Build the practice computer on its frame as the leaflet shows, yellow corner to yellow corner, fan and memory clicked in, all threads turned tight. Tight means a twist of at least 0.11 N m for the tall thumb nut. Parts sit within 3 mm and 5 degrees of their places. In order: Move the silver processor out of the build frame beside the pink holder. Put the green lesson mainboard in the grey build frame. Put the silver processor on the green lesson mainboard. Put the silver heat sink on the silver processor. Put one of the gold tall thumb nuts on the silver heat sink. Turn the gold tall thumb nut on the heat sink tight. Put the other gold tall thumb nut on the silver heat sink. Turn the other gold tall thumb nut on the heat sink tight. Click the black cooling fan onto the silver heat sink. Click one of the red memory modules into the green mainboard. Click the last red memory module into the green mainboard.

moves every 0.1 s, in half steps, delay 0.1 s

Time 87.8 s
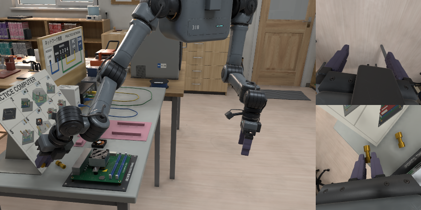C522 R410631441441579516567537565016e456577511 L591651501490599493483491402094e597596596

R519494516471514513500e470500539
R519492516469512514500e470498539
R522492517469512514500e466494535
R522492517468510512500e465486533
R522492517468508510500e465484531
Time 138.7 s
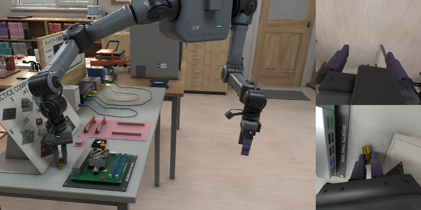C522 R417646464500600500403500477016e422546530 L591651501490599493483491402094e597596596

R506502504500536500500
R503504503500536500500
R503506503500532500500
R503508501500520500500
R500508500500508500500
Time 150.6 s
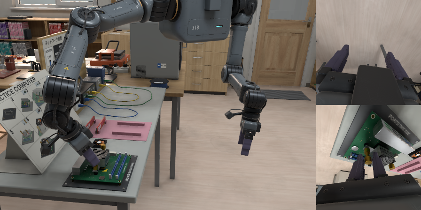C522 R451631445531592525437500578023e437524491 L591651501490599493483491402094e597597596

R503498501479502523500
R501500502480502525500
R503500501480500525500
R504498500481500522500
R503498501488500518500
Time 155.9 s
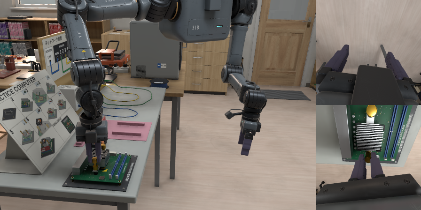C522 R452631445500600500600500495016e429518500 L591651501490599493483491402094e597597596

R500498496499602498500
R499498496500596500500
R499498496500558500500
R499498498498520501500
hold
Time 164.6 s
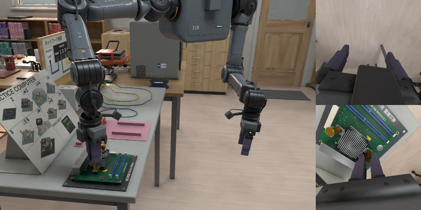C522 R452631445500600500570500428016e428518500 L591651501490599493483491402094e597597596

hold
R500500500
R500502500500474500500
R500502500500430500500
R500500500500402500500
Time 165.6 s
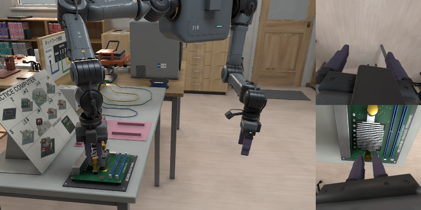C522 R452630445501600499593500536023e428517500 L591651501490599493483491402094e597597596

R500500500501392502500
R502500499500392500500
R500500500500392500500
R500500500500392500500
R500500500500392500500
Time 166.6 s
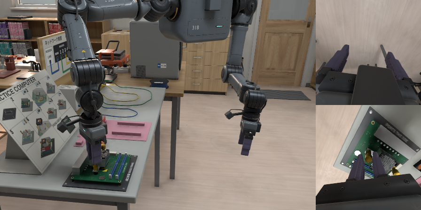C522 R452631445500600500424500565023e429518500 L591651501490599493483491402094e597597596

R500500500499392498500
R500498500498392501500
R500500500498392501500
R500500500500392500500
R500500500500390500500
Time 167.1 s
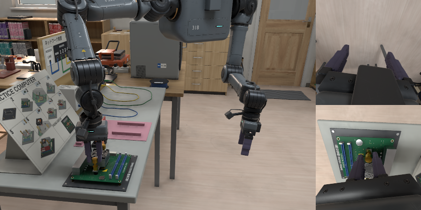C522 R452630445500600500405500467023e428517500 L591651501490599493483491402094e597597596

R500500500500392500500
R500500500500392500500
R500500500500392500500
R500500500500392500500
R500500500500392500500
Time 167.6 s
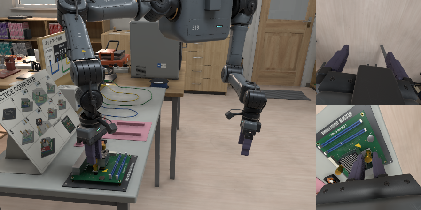C522 R452630445500600500480500402023e428518500 L591651501490599493483491402094e597597596

R500500500500416500500
R500500500500460500500
hold
hold
R500500500500502500477
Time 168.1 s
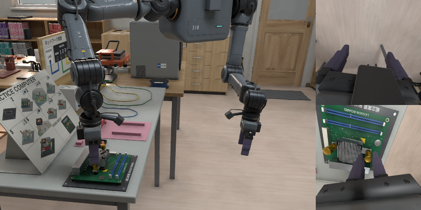C522 R452630445500600500528500404023e428518500 L591651501490599493483491402094e597597596

hold
hold
hold
hold
hold
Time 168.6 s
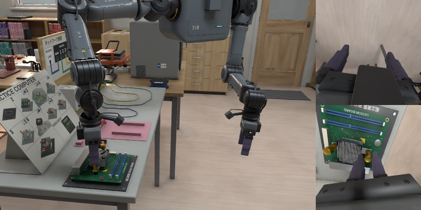C522 R452630445500600500528500404016e428518500 L591651501490599493483491402094e597597596

hold
hold
R502500499500524500500
R502500499500568500500
R502500499500598500500
R502500499500606500500
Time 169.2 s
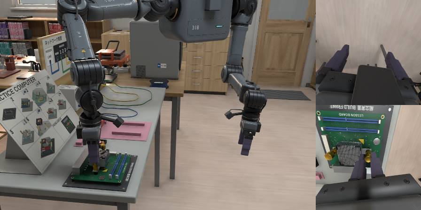C522 R452630445500600500484500401016e428518500 L591651501490599493483491402094e597597596

R502500499500608500500
R502500499500608500500
R501500497500608500500
R501500497500608500500
R501500497500610500500
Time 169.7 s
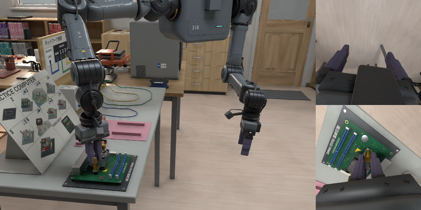C522 R452630445500600500407500463016e429518500 L591651501490599493483491402094e597597596

R501500497500608500500
R501500497500608500500
R501500497500608500500
R499500498500608500500
R499500498500608500500
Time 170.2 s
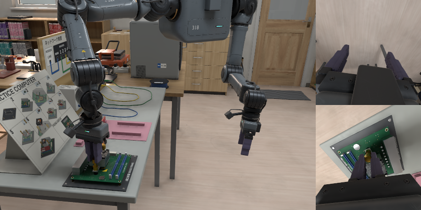C522 R452631445500600500421500561016e429518500 L591651501490599493483491402094e597597596

R499500498498608501500
R499500498500608500500
R499500498500608500500
R499500498500610500500
R499500498500610500500
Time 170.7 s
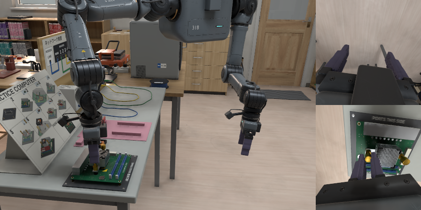C522 R452631445500600500502500600016e428518500 L591651501490599493483491402094e597597596

R499500498500608500500
R499500498500608500500
R500498500500608500500
R500498500500608500500
R500498500500608500500
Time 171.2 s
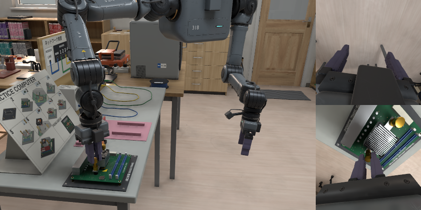C522 R452631445500600500587500549016e428517500 L591651501490599493483491402094e597597596

R500498500500608500500
R500498500500608500500
R500498500500608500500
R500498500500608500500
R500498500500584500500
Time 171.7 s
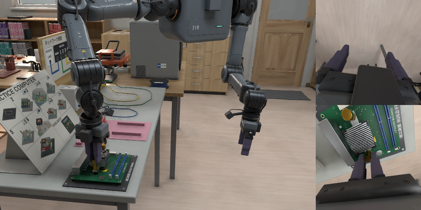C522 R452631445500600500587500450016e428518500 L591651501490599493483491402094e597597596

R502498499499540498500
hold
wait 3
R500498500500500500510
R500498500500500500507
hold
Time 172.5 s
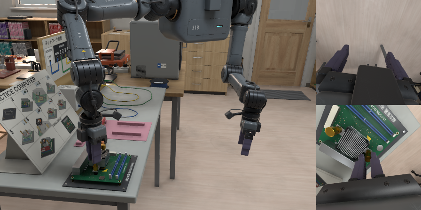C522 R452631445500600499570500428017e428517500 L591651501490599493483491402094e597597596

hold
R500500500500492500500
R500502500500454500500
R500500500500414500500
R500500500500396500500
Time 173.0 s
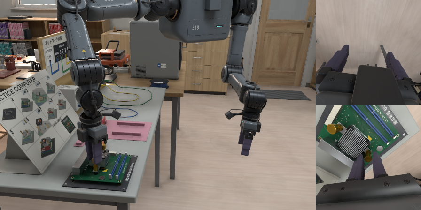C522 R452630445500600499590499456023e428517500 L591651501490599493483491402094e597597596

R500500500500392500500
R500500500500392500500
R500500500501392502500
R500500500501392502500
R500500500500392500500
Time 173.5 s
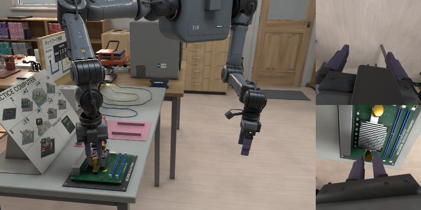C522 R452630445500600500589500546023e429518500 L591651501490599493483491402094e597597596

R500500500500392500500
R498500501500392500500
R500500500500390500500
R500500500498392501500
R500500500498392501500
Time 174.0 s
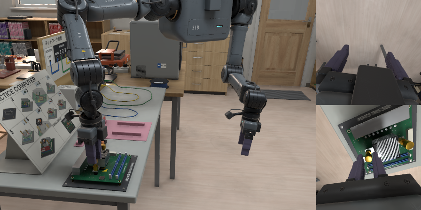C522 R452630445500600500496500600023e428517500 L591651501490599493483491402094e597597596

R500500500500392500500
R500500500500392500500
R500500500500392500500
R500500500500392500500
R500500500500392500500
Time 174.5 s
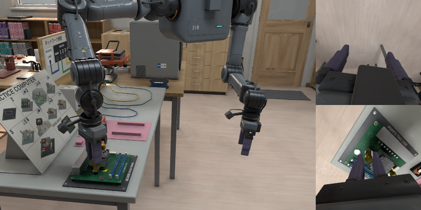C522 R452630445500600500417500556023e428517500 L591651501490599493483491402094e597597596

R500500500500392500500
R500500500500390500500
R500500500500392500500
R500500500500392500500
R500500500500392500500
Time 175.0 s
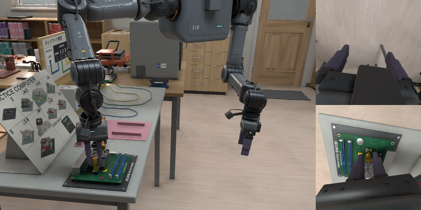C522 R452630445500600500414500448023e429518500 L591651501490599493483491402094e597597596

R500500500500392500500
R500500500500392500500
R500500500500392500500
R500500500499392498500
R500500500499400498500
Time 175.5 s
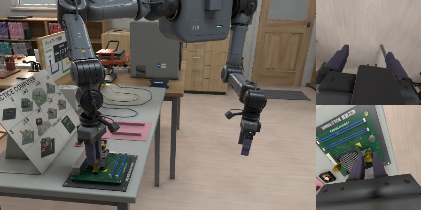C522 R452630445501600500500500400023e428518500 L591651501490599493483491402094e597597596

R500500500500438500500
R500500500500478500500
hold
R500500500500500500477
hold
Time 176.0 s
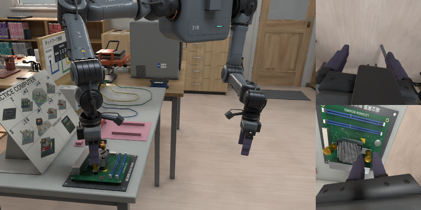C522 R452630445501600500528500404023e428517500 L591651501490599493483491402094e597597596

hold
hold
hold
hold
R499500498500508500500
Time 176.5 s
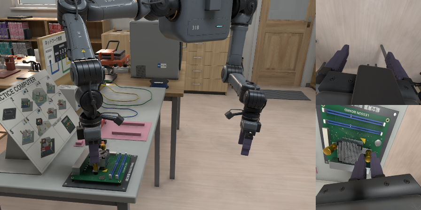C522 R452630445501600500528500404016e428518500 L591651501490599493483491402094e597597596

R499500498500546500500
R499500498500588500500
R499500498500606500500
R500500500500608500500
R500500500501608502500
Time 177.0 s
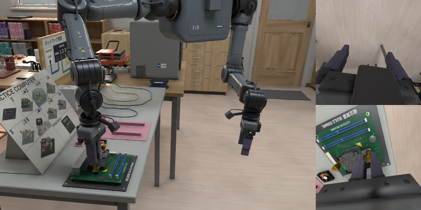C522 R452630445501600500445500416016e428517500 L591651501490599493483491402094e597597596

R500500500501608502500
R500500500500608500500
R499500498500608500500
R500500500500608500500
R500500500500608500500
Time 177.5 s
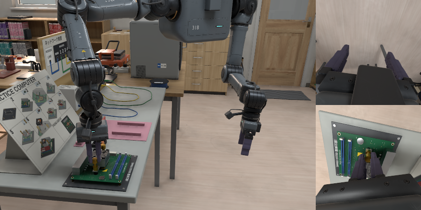C522 R452631445500600500400500494016e429518500 L591651501490599493483491402094e597597596

R500500500500608500500
R500500500500608500500
R500500500500608500500
R500500500500608500500
R502500499500608500500
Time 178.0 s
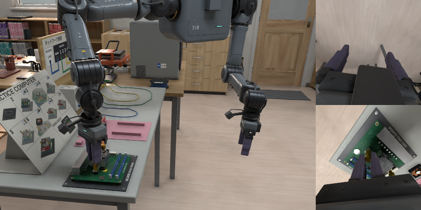C522 R452631445500600500443500582016e428518500 L591651501490599493483491402094e597597596

R502500499500610500500
R502500499500608500500
R500500500500608500500
R500498500499608498500
R502498499499608498500
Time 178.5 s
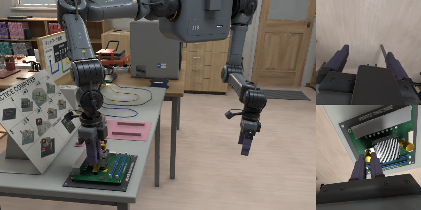C522 R452631445500600500542500591016e428517500 L591651501490599493483491402094e597597596

R501498497500608500500
R501498497500608500500
R499498498500608500500
R499498498500608500500
R499498498500608500500
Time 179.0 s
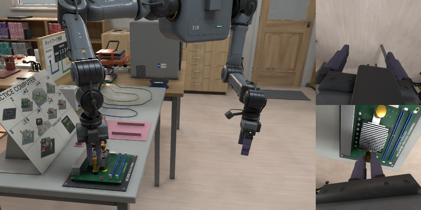C522 R452631445500600500599500510016e429518500 L591651501490599493483491402094e597597596

R501498497499608498500
R501498497499608498500
R499498498500602500500
R499498498500562500500
R499498498500522500500
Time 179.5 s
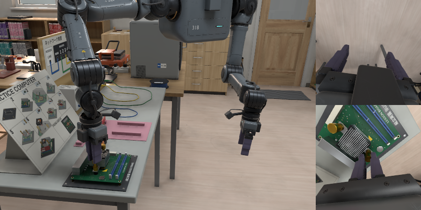C522 R452631445500600500571500430016e429518500 L591651501490599493483491402094e597597596

hold
hold
R499498498500498500510
R499498498500498500508
hold
hold
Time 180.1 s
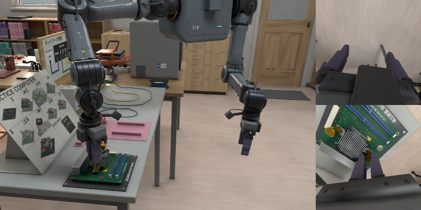C522 R452630445500600500570500429024e429518500 L591651501490599493483491402094e597597596

R501500502500494500500
R501502502500454500500
R501502502500412500500
R500500500500396500500
R500500500500394500500
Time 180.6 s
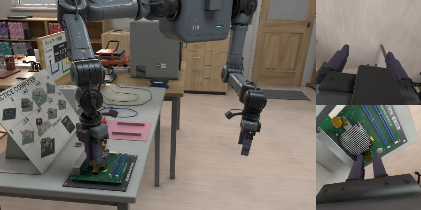C522 R452630445500600500594500466024e429518500 L591651501490599493483491402094e597597596

R500500500500392500500
R500500500498392501500
R500500500498392501500
R500500500500392500500
R500500500500392500500
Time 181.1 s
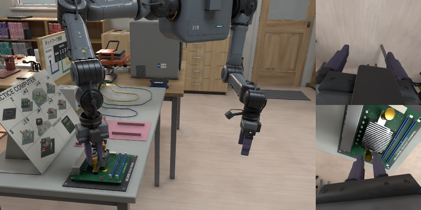C522 R452630445500600499578500563024e428517500 L591651501490599493483491402094e597597596

R500500500500392500500
R500500500500392500500
R500500500500392500500
R500500500498392501500
R500500500498392501500
